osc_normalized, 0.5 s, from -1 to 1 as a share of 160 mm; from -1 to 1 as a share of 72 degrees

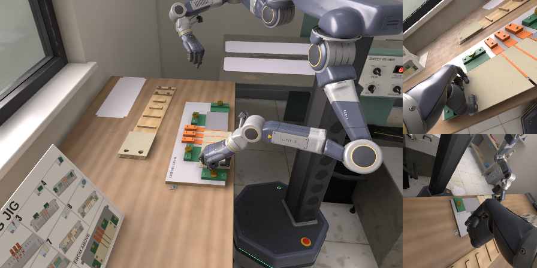R 390 -300 997, 0 0 -100, -50 87 0, 0, tips 21 44 81, 18 48 125, 6 44 75, -9 40 67, -23 39 60. L 402 186 832, -3 -14 -99, -97 25 0, 18, tips 17 -23 107, 17 -69 108, 6 -44 67, -10 -41 59, -22 -41 54. Base. Camera 589 978 1578, -14 -79 -60, -99 17 1

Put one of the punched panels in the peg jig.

[0.000, 0.000, 0.000, 0.000, 0.000, 0.000, 1.00, 0.000, 0.000, 0.000, 0.000, 0.000, 0.000, 0.000, 0.000, 0.000, 0.000, 0.000, 0.000, 0.000, 0.000, 0.000, 0.000, 0.000, 0.000, 0.000, 0.000, 0.000, 0.45, -0.006, 0.043, 0.008, -0.009, -0.045, 0.002, 0.000, 0.001, -0.007, 0.001, -0.002, -0.007, 0.000, 0.000, 0.000, 0.000, 0.000, 0.000]
